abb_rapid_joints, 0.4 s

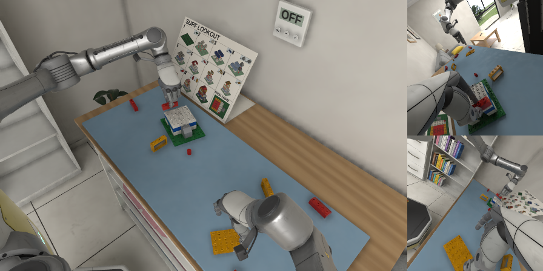R joints 79 96 -101 117 -47 38 111, 458 -298 922, 0 1 -100, 26 97 1, 51, tips 11 5 134, 16 97 135, 7 47 80, -11 43 71. L joints 67 40 -43 67 105 -93 -71, 707 188 903, -1 0 -100, 33 95 -1, 2, tips 17 -38 133, 17 -63 135, 7 -48 68, -11 -47 60. Torso joints 660. Base. Camera 181 -453 1585, 51 46 -73, 66 -75 0
T_ROB_R: MoveAbsJ [79.0,96.0,-101.1,116.6,-47.1,38.2,111.5], vmax, fine, tool0;
T_ROB_R: g_MoveTo 51.0;
T_ROB_R: Set_thumb [11.1,4.9,134.0];
T_ROB_R: Set_index [16.3,97.2,135.4];
T_ROB_R: Set_middle [6.7,46.9,80.1];
T_ROB_R: Set_ring [-10.6,43.1,71.4];
T_ROB_L: MoveAbsJ [66.5,40.3,-43.4,67.3,105.1,-92.8,-71.3], vmax, fine, tool0;
T_ROB_L: g_MoveTo 1.6;
T_ROB_L: Set_thumb [16.6,-38.0,133.4];
T_ROB_L: Set_index [17.1,-63.3,134.6];
T_ROB_L: Set_middle [7.1,-48.5,67.7];
T_ROB_L: Set_ring [-10.8,-46.7,60.3];
Set_torso [659.6];
Set_base [0.0,0.0,0.0];

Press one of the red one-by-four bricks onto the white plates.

T_ROB_R: MoveAbsJ [69.0,104.5,-102.0,116.2,-40.0,40.1,91.2], vmax, fine, tool0;
T_ROB_R: g_MoveTo 51.5;
T_ROB_R: Set_thumb [11.3,5.0,133.9];
T_ROB_R: Set_index [16.3,97.4,135.4];
T_ROB_R: Set_middle [6.7,46.8,79.8];
T_ROB_R: Set_ring [-10.6,43.0,71.4];
T_ROB_L: MoveAbsJ [69.3,35.8,-44.4,59.3,103.5,-94.0,-76.1], vmax, fine, tool0;
T_ROB_L: g_MoveTo 0.0;
T_ROB_L: Set_thumb [18.6,-65.0,121.4];
T_ROB_L: Set_index [22.6,-35.4,121.6];
